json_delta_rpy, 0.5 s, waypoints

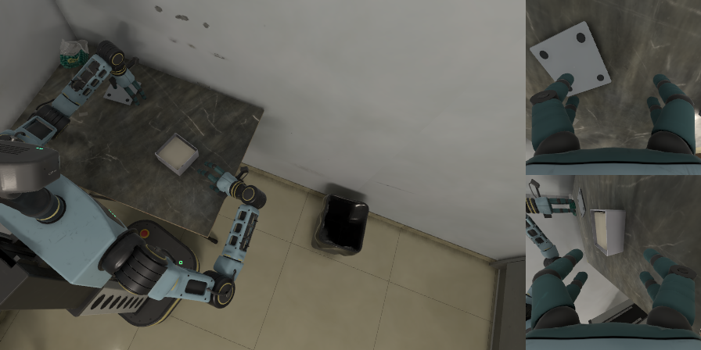R 434 -118 858, 0 87 -50, 0 -50 -87, 80, tips 19 -48 131, 19 48 131, -19 48 131, -19 -48 131. L 524 372 836, 0 0 -100, -1 -100 0, 105, tips 19 61 131, 19 -61 131, -19 -60 131, -19 60 131. Base. Camera 138 -459 2024, 33 15 -93, 59 -81 8

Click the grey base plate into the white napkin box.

{"right": {"position": {"x": -0.2, "y": -0.4, "z": -0.1}, "thumb": {"thumb_x": 0.0, "thumb_y": 0.0, "thumb_z": -0.1}, "index": {"index_x": 0.0, "index_y": 0.1, "index_z": -0.1}, "middle": {"middle_x": 0.0, "middle_y": 0.1, "middle_z": -0.1}, "ring": {"ring_x": 0.0, "ring_y": -0.1, "ring_z": -0.1}}, "left": {"position": {"x": 10.2, "y": 53.4, "z": -40.5}, "rotation": {"roll": -0.3, "pitch": 0.0, "yaw": 13.8}, "grip": 1.00, "thumb": {"thumb_x": 0.0, "thumb_y": 14.0, "thumb_z": -5.1}, "index": {"index_x": 0.0, "index_y": -13.9, "index_z": -5.0}, "middle": {"middle_x": 0.0, "middle_y": -14.8, "middle_z": -5.0}, "ring": {"ring_x": 0.0, "ring_y": 15.0, "ring_z": -5.1}}}
